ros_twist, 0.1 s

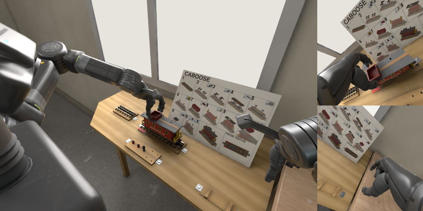R 444 -327 197, 0 0 -100, 100 0 0, 41, tips 15 8 124, 15 85 125, 7 43 74, -10 40 66, -22 39 60. L 496 130 137, 1 0 -100, -100 0 -1, 56, tips 15 -11 124, 24 -82 126, 7 -82 126, -10 -39 64, -21 -39 59. Base. Camera 57 -278 586, 62 54 -56, 64 -77 -3

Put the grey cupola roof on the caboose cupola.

right_twist: {linear: {x: 0.000, y: 0.000, z: 0.000}, angular: {x: 0.00, y: 0.00, z: 0.00}}
right_gripper: {position: 0.041}
right_thumb: {thumb_x: 0.000, thumb_y: 0.000, thumb_z: 0.000}
right_index: {index_x: 0.000, index_y: 0.000, index_z: 0.000}
right_middle: {middle_x: 0.000, middle_y: 0.000, middle_z: 0.000}
right_ring: {ring_x: 0.000, ring_y: 0.000, ring_z: 0.000}
right_little: {little_x: 0.000, little_y: 0.000, little_z: 0.000}
left_twist: {linear: {x: -0.004, y: 0.000, z: 0.044}, angular: {x: 0.00, y: 0.00, z: 0.00}}
left_gripper: {position: 0.057}
left_thumb: {thumb_x: 0.000, thumb_y: 0.000, thumb_z: 0.000}
left_index: {index_x: 0.000, index_y: 0.000, index_z: 0.000}
left_middle: {middle_x: 0.000, middle_y: 0.000, middle_z: 0.000}
left_ring: {ring_x: 0.000, ring_y: 0.000, ring_z: 0.000}
left_little: {little_x: 0.000, little_y: 0.000, little_z: 0.000}
cmd_vel: {linear: {x: 0.000, y: 0.000}, angular: {z: 0.00}}
